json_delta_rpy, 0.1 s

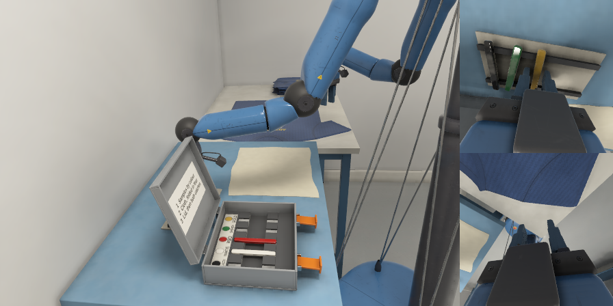R 480 -201 132, 0 0 -100, 0 -100 0, 45. L 377 589 23, -2 7 -100, 58 -81 -7, 28. Base. Camera -414 1058 579, 72 -56 -41, -64 -77 -7

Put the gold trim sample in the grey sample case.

{"left": {"position": {"x": 0.0, "y": -0.7, "z": -0.1}, "grip": 0.08}}
